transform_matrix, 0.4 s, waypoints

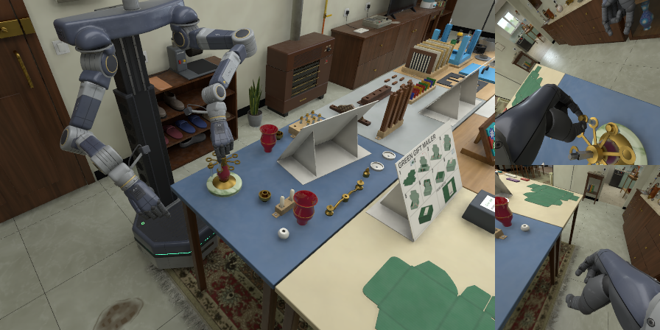R 548 -361 152, 7 40 -91, 98 -20 -1, 24, tips 15 19 124, 15 74 125, 7 44 74, -10 40 66, -21 39 59. L 521 -77 187, 4 2 -100, -80 60 -1, 1, tips 16 -35 124, 17 -57 125, 7 -45 63, -10 -43 56, -22 -42 51. Base. Camera 1230 -719 917, -52 58 -63, 75 66 0
right matrix: 0.188 0.980 0.072 0.548 0.895 -0.201 0.399 -0.361 0.405 -0.011 -0.914 0.152; gripper: 0.024; thumb: 0.015 0.019 0.124; index: 0.015 0.074 0.125; middle: 0.007 0.044 0.074; ring: -0.010 0.040 0.066; little: -0.021 0.039 0.059
left matrix: -0.595 -0.803 0.036 0.521 -0.802 0.596 0.025 -0.077 -0.041 -0.014 -0.999 0.187; gripper: 0.001; thumb: 0.016 -0.035 0.124; index: 0.017 -0.057 0.125; middle: 0.007 -0.045 0.063; ring: -0.010 -0.043 0.056; little: -0.022 -0.042 0.051
base: 0.000 0.000 0.000

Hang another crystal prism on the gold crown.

right matrix: 0.197 0.977 0.085 0.548 0.891 -0.215 0.400 -0.361 0.409 -0.004 -0.912 0.152; middle: 0.007 0.043 0.074; ring: -0.010 0.040 0.065; little: -0.021 0.040 0.059
left matrix: -0.595 -0.803 0.034 0.521 -0.803 0.596 0.025 -0.077 -0.040 -0.013 -0.999 0.148; gripper: 0.000; thumb: 0.018 -0.050 0.119; index: 0.019 -0.043 0.120
base: -0.001 0.000 0.001
